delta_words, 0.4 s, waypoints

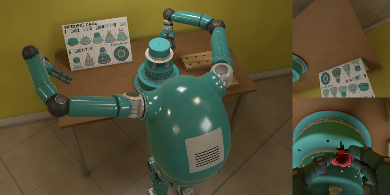R 120 1220 1431, -4 95 -30, 100 1 -8, 22, tips 0 -20 145, 12 19 147, -12 20 146. L -486 1079 1072, 13 94 32, -93 0 37, 126, tips 0 102 126, 12 -101 129, -12 -102 128. Base. Camera 2104, 0 76 65, 100 0 0

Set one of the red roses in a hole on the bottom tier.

R left 33 down 3 near 5 ccw 4 close 15t500508497i500494498m500494498 L right 1 tipaway 0t500500499i500499500m500500500 B500500500
